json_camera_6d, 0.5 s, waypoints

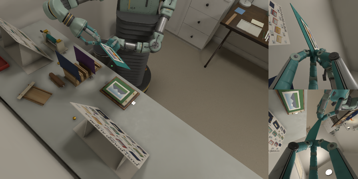R -188 -249 874, 74 49 46, 65 -69 -31, 0, tips 0 -8 146, 5 4 144, -5 4 145. L -140 -242 982, -3 37 -93, 67 -68 -30, 0, tips 0 10 146, 6 -3 146, -5 -3 146. Base. Camera 968, 12 -56 -82
{"right": {"position": [-0.188, -0.249, 0.874], "rotation": [-0.165, -0.531, 0.831, 0.649, -0.693, -0.313], "gripper": 0.000, "thumb": [0.000, -0.008, 0.146], "index": [0.005, 0.004, 0.144], "middle": [-0.005, 0.004, 0.145]}, "left": {"position": [-0.140, -0.242, 0.982], "rotation": [0.744, 0.628, 0.230, 0.668, -0.682, -0.297], "gripper": 0.000, "thumb": [0.000, 0.010, 0.146], "index": [0.006, -0.003, 0.146], "middle": [-0.005, -0.003, 0.146]}, "base": [0.000, 0.000, 0.000]}

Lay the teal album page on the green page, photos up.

{"right": {"position": [-0.188, -0.249, 0.874], "rotation": [-0.165, -0.529, 0.832, 0.649, -0.694, -0.312], "gripper": 0.000, "thumb": [0.000, -0.009, 0.146], "index": [0.006, 0.005, 0.144], "middle": [-0.006, 0.005, 0.146]}, "left": {"position": [-0.139, -0.242, 0.983], "rotation": [0.744, 0.628, 0.231, 0.668, -0.682, -0.298], "gripper": 0.032, "thumb": [0.000, -0.015, 0.129], "index": [-0.025, 0.014, 0.117], "middle": [0.024, 0.014, 0.118]}, "base": [0.000, 0.000, 0.000]}
